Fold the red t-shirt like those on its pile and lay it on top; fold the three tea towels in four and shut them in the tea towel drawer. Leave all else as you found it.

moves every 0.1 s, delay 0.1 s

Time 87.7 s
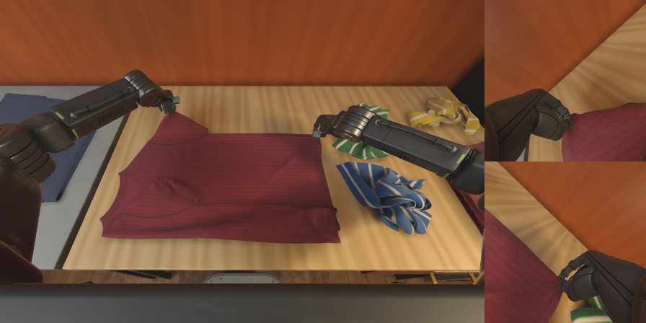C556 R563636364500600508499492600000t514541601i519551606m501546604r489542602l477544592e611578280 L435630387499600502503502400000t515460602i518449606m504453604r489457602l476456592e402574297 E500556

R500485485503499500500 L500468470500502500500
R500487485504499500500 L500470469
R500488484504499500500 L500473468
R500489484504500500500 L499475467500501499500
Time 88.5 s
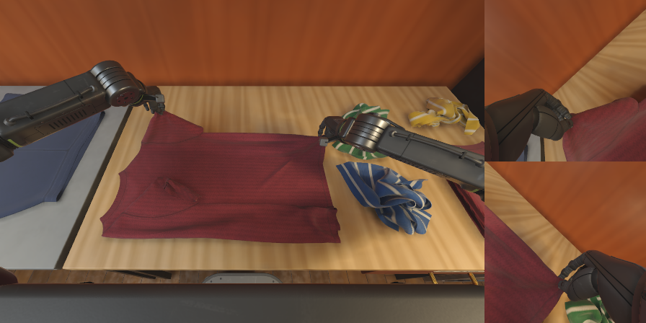C556 R563628355500599515499485599000t514541601i519551606m501546604r489542602l477544592e616575273 L435613367500600504501504400000t515460602i518449606m504453604r489457602l476456592e387566285 E500556

R500496482504499500500 L500488464500501500500
R500497482504500500500 L500491464
R500498482503500500500 L499494463500501500500
R500500482503500499500 L499498464500502500500
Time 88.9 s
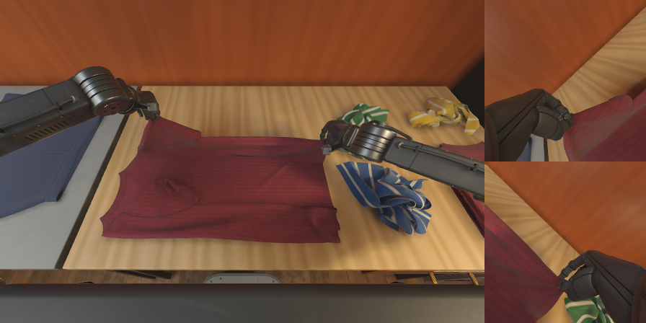C556 R563627350500598520498480598000t514541601i519551606m501546604r489542602l477544592e619574268 L435609356499600505500505400000t515460602i518449606m504453604r489457602l476456592e381564278 E500556

R500501482503500499500 L499501464
R500503482504499500500 L500503464501501500500
R500504482504499500500r500499500e505496490 L500506464501501500500e489495477
R500505483504499500500 L500509464
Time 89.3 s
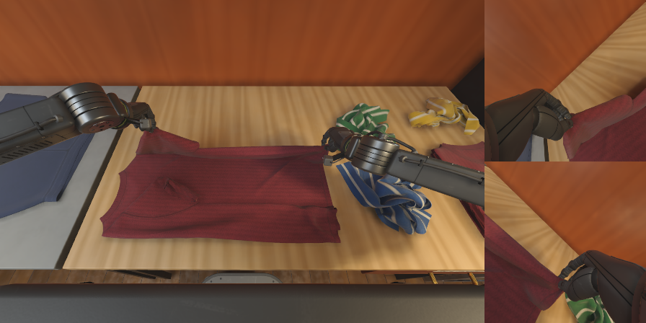C556 R563628344500597523497477597000t514541601i519551606m501546604r489542602l477544592e621574265 L435610345499600506499506400000t515460602i518449606m504453604r489457602l476456592e377564271 E500556

R500507483503500500500 L499512465
R500508483503500500500 L499515466500501499500
R500510484503500500500 L500517467
R500511484504499500500 L500520468500501500500
